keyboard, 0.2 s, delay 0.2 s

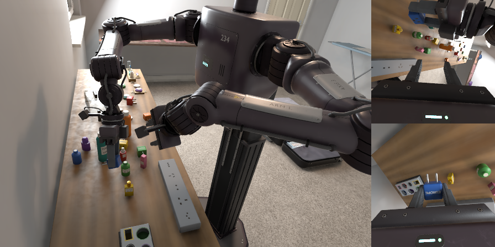R -172 509 567, 7 94 -33, 2 33 94, 37. L -57 406 586, -41 68 61, -32 -73 60, 48. Base. Camera 1480, 6 52 85, 99 -11 0

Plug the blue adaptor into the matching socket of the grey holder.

R> d17 r13 w18 e11 l7 x37 L> a3 f3 w3
